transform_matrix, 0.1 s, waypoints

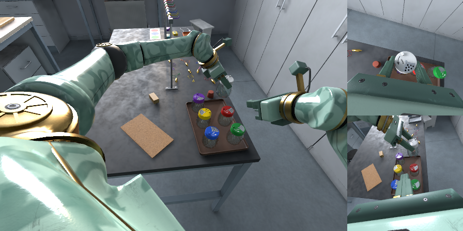R 533 175 244, 30 73 -61, 92 -38 0, 0. L 655 339 181, 54 -36 -76, -57 -82 -1, 51. Camera 117 60 582, 46 51 -73, 74 -67 0
right matrix: 0.236 0.924 0.300 0.533 0.565 -0.382 0.731 0.175 0.791 -0.003 -0.612 0.244; gripper: 0.000
left matrix: 0.625 -0.566 0.538 0.655 -0.433 -0.825 -0.364 0.339 0.650 -0.005 -0.760 0.181; gripper: 0.051

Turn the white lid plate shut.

right matrix: 0.227 0.930 0.289 0.533 0.570 -0.368 0.735 0.175 0.790 -0.002 -0.613 0.244
left matrix: 0.491 -0.764 0.419 0.587 -0.583 -0.645 -0.494 0.279 0.648 -0.001 -0.762 0.191; gripper: 0.039
